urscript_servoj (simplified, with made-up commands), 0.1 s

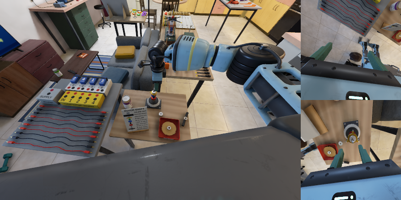R joints 111 22 -97 78 -91 81 -23, 569 -113 212, 0 0 -100, 98 -18 0, 46. L joints 43 118 7 117 126 -100 27, 309 431 510, 0 0 -100, 0 -100 0, 110. Torso joints 433. Base. Head -9 55. Camera 171 -11 652, 56 -9 -82, -16 -99 0
right: servoj([1.9380, 0.3801, -1.7009, 1.3565, -1.5825, 1.4224, -0.4055])
right: rq_move(149)
left: servoj([0.7465, 2.0584, 0.1169, 2.0403, 2.2076, -1.7505, 0.4738])
left: rq_move(0)
set_torso([0.433])
set_base([0.000, 0.000, 0.0000])
set_head([-0.1643, 0.9611])

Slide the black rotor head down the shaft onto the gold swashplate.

right: servoj([1.9506, 0.5282, -1.7061, 1.5552, -1.5925, 1.4273, -0.6171])
set_base([0.000, 0.000, -0.0002])
